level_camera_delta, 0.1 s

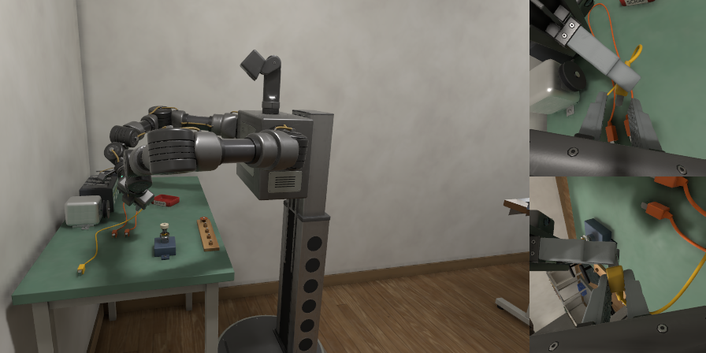R -418 397 1152, 57 64 -52, -45 77 45, 17. L -429 403 1120, -33 66 67, 81 56 -15, 28. Base. Camera 1362, 1 25 97, 100 -5 0

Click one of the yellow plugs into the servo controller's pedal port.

R500500500500500500484 L500500499 B500500500
